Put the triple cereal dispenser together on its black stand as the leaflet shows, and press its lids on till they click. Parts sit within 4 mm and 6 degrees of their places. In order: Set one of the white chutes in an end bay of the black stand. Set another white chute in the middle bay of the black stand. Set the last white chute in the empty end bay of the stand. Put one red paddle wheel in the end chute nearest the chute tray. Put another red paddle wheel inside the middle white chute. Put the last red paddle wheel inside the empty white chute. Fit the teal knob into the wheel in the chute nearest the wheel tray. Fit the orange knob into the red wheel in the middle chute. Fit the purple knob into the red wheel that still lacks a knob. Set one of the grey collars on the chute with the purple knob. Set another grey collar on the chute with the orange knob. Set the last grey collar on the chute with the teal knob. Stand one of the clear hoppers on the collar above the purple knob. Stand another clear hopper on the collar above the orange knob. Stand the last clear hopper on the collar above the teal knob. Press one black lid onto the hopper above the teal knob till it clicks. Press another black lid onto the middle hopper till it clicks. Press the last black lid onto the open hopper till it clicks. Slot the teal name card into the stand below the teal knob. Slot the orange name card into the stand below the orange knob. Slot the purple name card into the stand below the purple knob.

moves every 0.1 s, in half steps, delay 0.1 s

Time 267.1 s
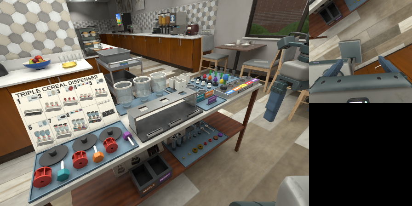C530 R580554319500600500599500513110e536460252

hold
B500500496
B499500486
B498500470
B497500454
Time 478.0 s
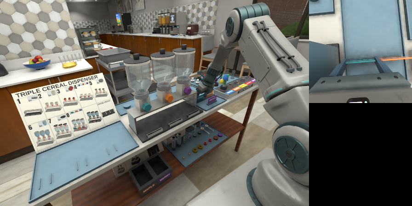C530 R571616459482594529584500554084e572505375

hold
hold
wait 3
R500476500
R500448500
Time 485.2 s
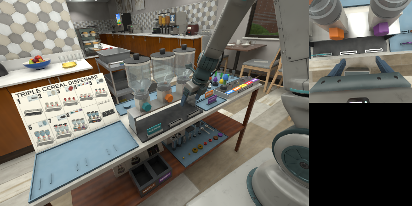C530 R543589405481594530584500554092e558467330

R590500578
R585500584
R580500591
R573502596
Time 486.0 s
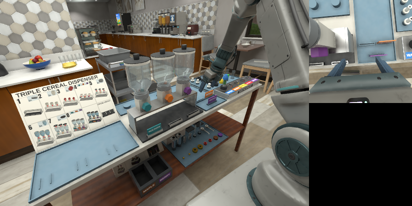C530 R574589441482594529584500554092e568481354

R556512604500502500500
R554522599
R549532592e523588567
R543548576
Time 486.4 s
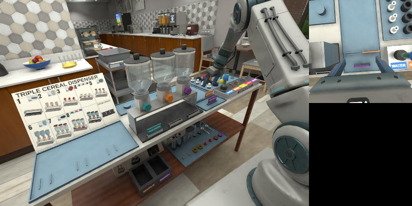C530 R585592462482594528585500553092e573495369

R530560560
R518558534
R507546514
R501524503
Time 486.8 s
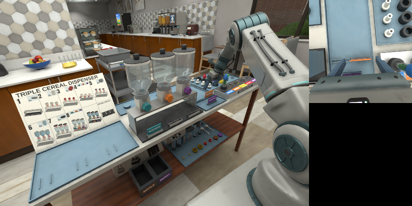C530 R591603472482594528585500553092e577512379

hold
hold
R498500499
hold
hold
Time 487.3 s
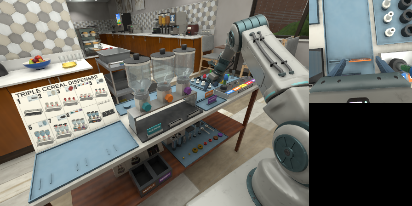C530 R591605472482594529585500553092e578513380

hold
R500512496
R499526493500498500500
R499540493
R499544497
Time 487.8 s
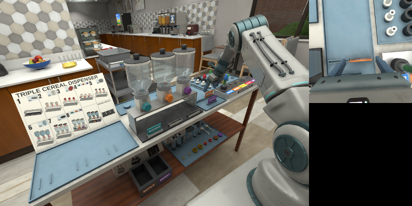C530 R591608472482594529585500553092e578514380

R498540499
R500530500
R500516500
hold
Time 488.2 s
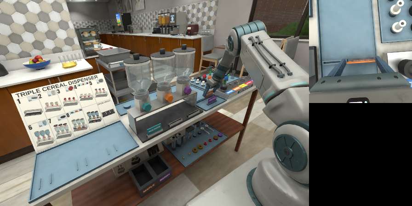C530 R591616471482594529584500554092e579517382

hold
R501498498500500500479
hold
R500500500
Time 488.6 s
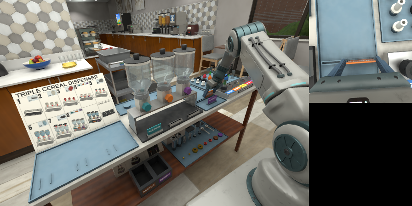C530 R591616471482594529584500554083e579518382

hold
hold
hold
R500474500
R499448497
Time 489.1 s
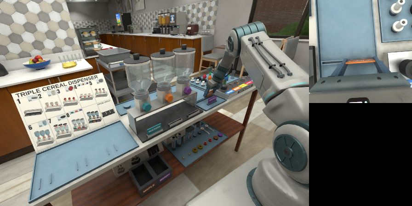C530 R591616471482594529584500554079e579518382

R495426482
R486426463
R475434438
R467450417e471410443
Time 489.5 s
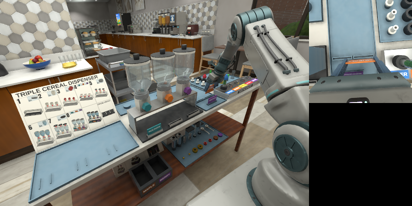C530 R589602467482594529584500554079e577508377

R463468402
R460480394
R457492391
R455496390
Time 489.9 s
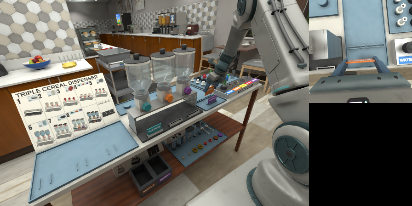C530 R581596447482594530584500554079e573490365

R447500393
R440500399
R428500406
R419498416
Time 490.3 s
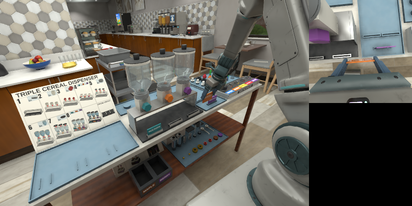C530 R570596426482594529584500554079e570478351

R408500426
R401500436
R393502450
R388502461
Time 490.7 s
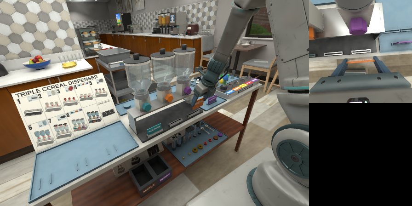C530 R551596411481594529584500554079e564472342

R386506466e435500478
R389512468e436506482
R405524473e444512497
R427534478e459518512
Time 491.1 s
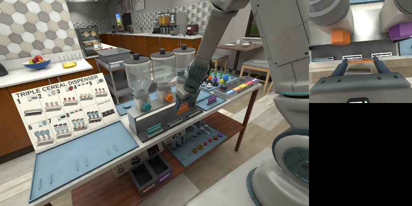C530 R529598404482594529584500554079e552472337

R458540490501500503500e484518526
R485536495e503518532
R500522500e510510522
Re507504510
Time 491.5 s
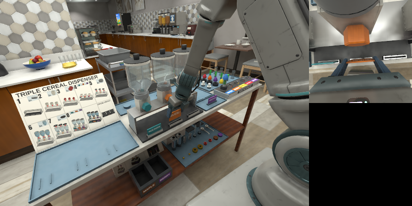C530 R522606402481594529584500554079e547476341

hold
R500500500
hold
hold
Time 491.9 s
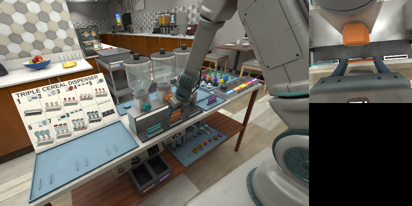C530 R522606403481594530584500554079e548476342

hold
R501510498499502497500
R501520498
R501528498
R503526499
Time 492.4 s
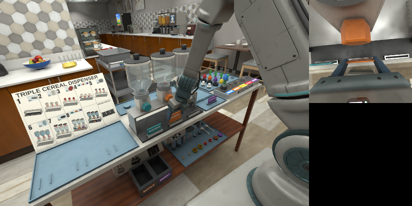C530 R521609402482594529585500553079e547477344

R502524501
R497526501
hold
R500504500
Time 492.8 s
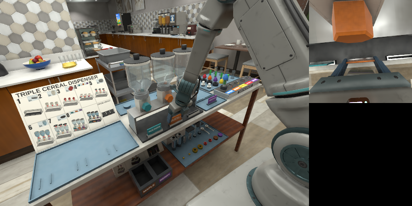C530 R522613402482594529585499553079e549480349

hold
hold
R500502500500500500513
R500500500
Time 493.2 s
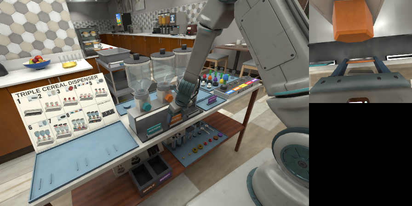C530 R522613402482594530585499553081e550480349

hold
hold
hold
hold
hold
